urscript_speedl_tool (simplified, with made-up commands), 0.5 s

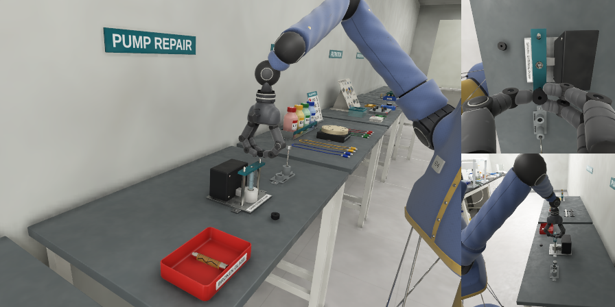R 114 321 967, 0 100 0, -78 0 62, 14, tips 0 -20 157, 15 17 159, -15 16 159. Camera 1289, 1 31 95, 100 -4 0

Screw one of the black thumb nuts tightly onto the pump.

speedl(in_tool([-0.001, 0.002, 0.030, -0.03, 0.02, 0.00]), a=5)
rq_move(254)
set_thumb([0.000, 0.000, 0.000])
set_index([0.000, 0.000, 0.000])
set_middle([0.000, 0.000, 0.000])
